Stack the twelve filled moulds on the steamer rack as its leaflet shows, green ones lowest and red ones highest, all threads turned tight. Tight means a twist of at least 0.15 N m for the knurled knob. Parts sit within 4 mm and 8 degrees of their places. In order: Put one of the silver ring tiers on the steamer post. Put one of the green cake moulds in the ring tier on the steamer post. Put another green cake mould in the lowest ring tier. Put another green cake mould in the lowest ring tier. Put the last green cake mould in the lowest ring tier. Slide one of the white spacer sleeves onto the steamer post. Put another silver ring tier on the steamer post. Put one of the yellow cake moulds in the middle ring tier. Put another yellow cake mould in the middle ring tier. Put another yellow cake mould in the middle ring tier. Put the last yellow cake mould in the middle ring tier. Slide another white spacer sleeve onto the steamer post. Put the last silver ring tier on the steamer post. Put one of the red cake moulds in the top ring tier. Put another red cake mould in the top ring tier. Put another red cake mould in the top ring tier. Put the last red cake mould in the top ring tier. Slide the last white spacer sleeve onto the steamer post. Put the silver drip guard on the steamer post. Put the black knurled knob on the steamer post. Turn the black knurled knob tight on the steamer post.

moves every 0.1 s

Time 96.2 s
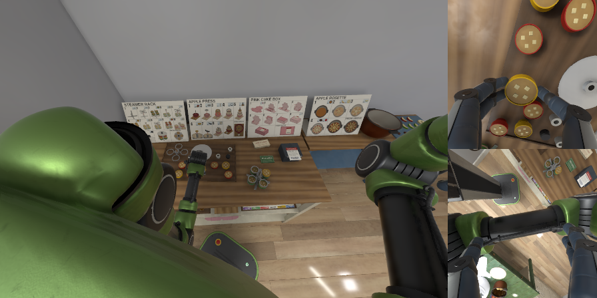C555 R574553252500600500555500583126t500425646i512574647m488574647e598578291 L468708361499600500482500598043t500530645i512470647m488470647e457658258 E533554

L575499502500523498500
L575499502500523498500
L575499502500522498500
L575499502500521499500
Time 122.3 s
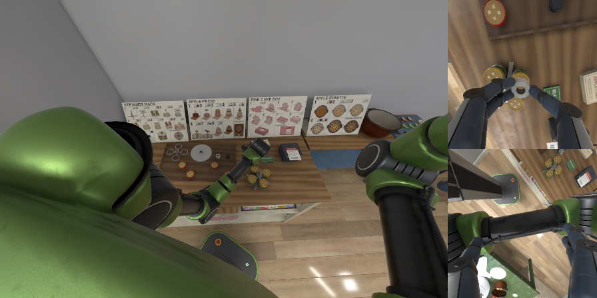C555 R574553252500600500555500583126t500425646i512574647m488574647e597578291 L545693365499600500527500596021t500519645i512481646m488481646e479655289 E533554

L536483452500509500500
L527492464
L517502476500504499500
L508505488499502499500
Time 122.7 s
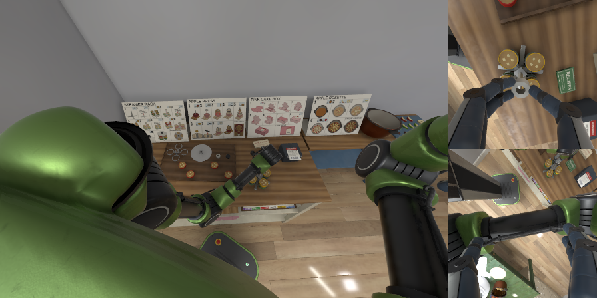C555 R574553252500600500555500583126t500425646i512574647m488574647e597578291 L555690352499600501535499594021t500519645i512481646m488481646e481655286 E533554

L502504495
hold
hold
hold
L499504500
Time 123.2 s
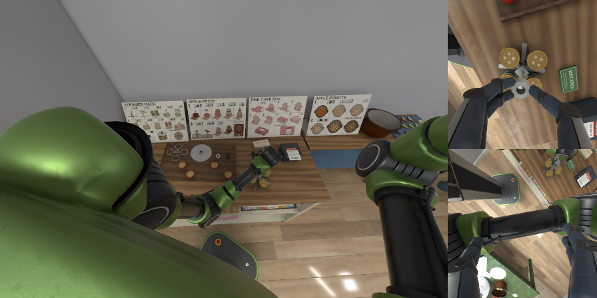C555 R574553252500600500555500583126t500425646i512574647m488574647e597578291 L555691351500600500535500594021t500519645i512481646m488481646e481655286 E533554

L499508500
L499513500
L499514500
L499515500
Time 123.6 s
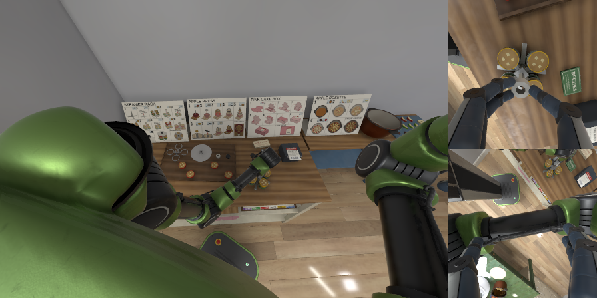C555 R574553252500600500555500583126t500425646i512574647m488574647e597578291 L555695352500600500535500594021t500519645i512481646m488481646e480655285 E533554

L499515500
L499518499
L499522499
L499526499
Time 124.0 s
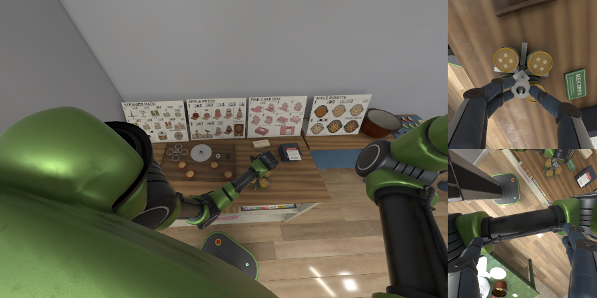C555 R574553252500600500555500583126t500425646i512574647m488574647e597578291 L555701352500600500535500594021t500519645i512481646m488481646e479656285 E533554

L499529499
L499525499
L499518499t500493498i500507498m500506498
L499510499t500498499i500502499m500502499
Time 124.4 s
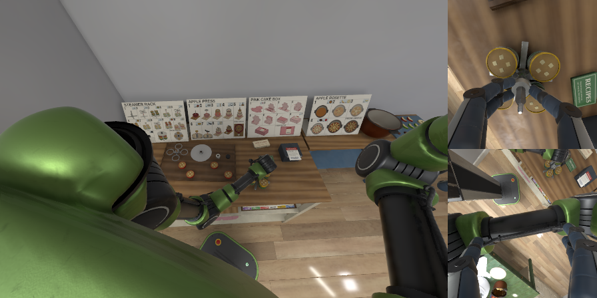C555 R574553252500600500555500583126t500425646i512574647m488574647e597578291 L555709352500600500535500594021t500519645i512481646m488480646e479656284 E533554

Lt500501500i500499500m500499500
Lt500502500i500498500m500498500
Lt500503500i500497500m500497500
Li500497500m500497500
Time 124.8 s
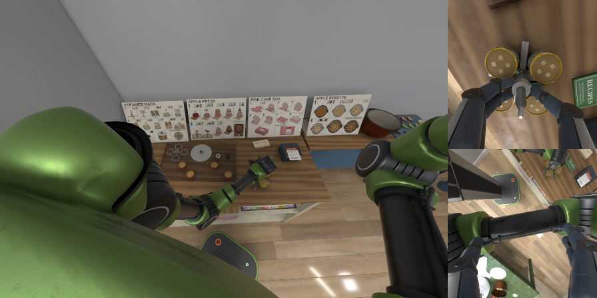C555 R574553252500600500555500583126t500425646i512574647m488574647e597578291 L555710352500600500535500594027t500522645i512478646m488478647e479656284 E533554

Li500498500m500498500
hold
hold
Lm500501500
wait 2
L500492500
L497485500500499500500
L486477505500495500500t500501500
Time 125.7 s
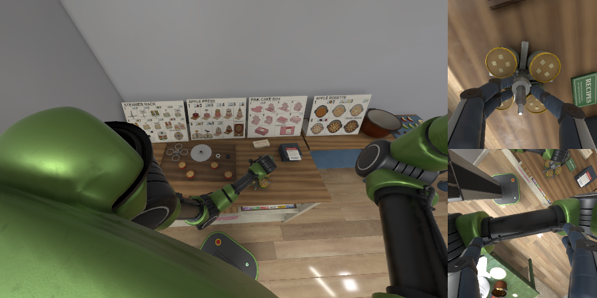C555 R574553252500600500555500583126t500425646i512574647m488574647e597578291 L555708352500600500535500594029t500523645i512477646m488477647e479656284 E533554

L471475510500490500500t500505500i500497500m500496500
L454481516500483500500t500513500i500488500m500488500
L442491520500478500500t500515500i500485500m500485500
L435499523500475501500m500488500
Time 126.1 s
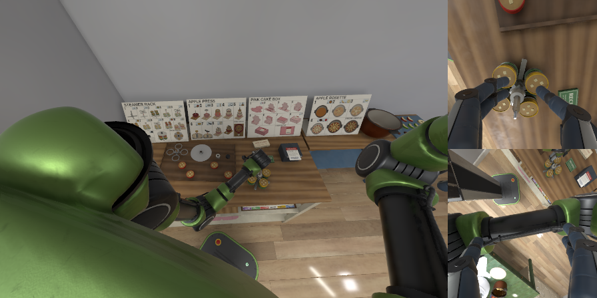C555 R574553252500600500555500583126t500425646i512574647m488574647e597578291 L543702356500600500520500598048t500533646i512468647m488468647e474657283 E533554

L432502524500474501500t500506500
L432504524500473501500
L432504524500472501500
L432504524500472501500
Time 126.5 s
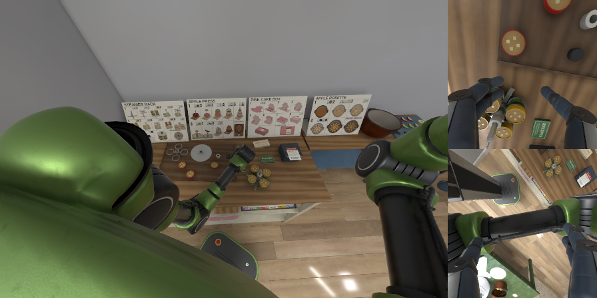C555 R574553252500600500555500583126t500425646i512574647m488574647e597578291 L524703364500600500494500600060t500539646i512462646m488462647e468658281 E533554

L432504524500471501500
L432504524501471501500
L431504524501471501500
L431504524501471501500
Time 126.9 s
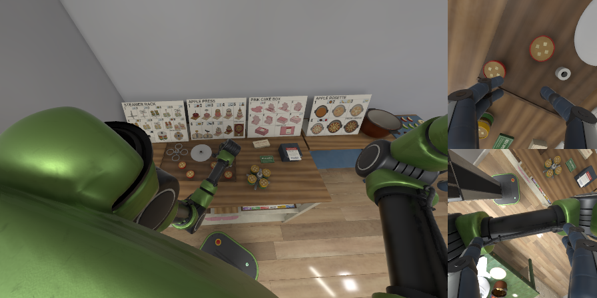C555 R574553252500600500555500583126t500425646i512574647m488574647e597578291 L502704372500600499463501593060t500539646i512462646m488462647e465658281 E533554

L432504524500471501500
L432504524500472501500
L432503524500472501500
L432503524500472501500
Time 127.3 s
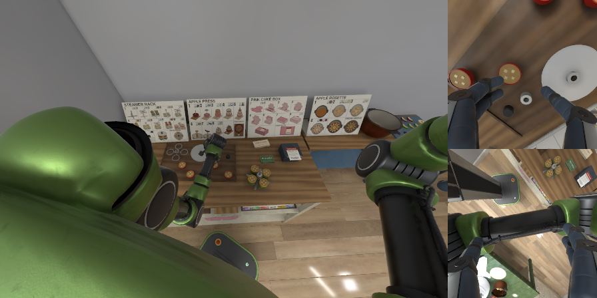C555 R574553252500600500555500583126t500425646i512574647m488574647e597578291 L478706381500600499432501573060t500539646i512462646m488462647e464658286 E533554

L432503524500472501500
L432503524501473501500
L432503524501474501500
L432504523500474501500
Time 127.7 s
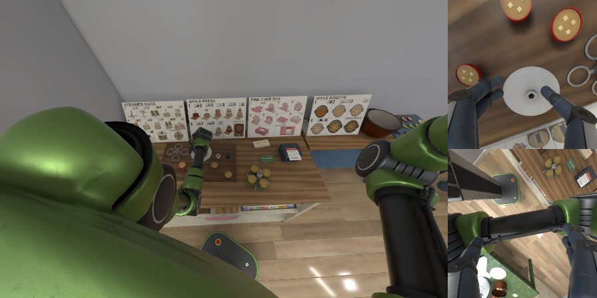C555 R574553252500600500555500583126t500425646i512574647m488574647e598578290 L456707390500600500413500549060t500539646i512462646m488462647e462656295 E533554

L432503524500475501500
L432503524500475501500
L432503524500476501500
L435505522500478500500
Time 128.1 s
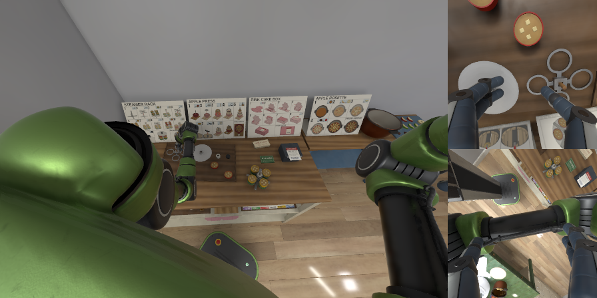C555 R574553252500600500555500583126t500425646i512574647m488574647e598578290 L434709398500600499403500523060t500539646i512462646m488462647e457651308 E533554

L441506520501480500500
L456509514501485501500
L473511508
L487509503500496501500
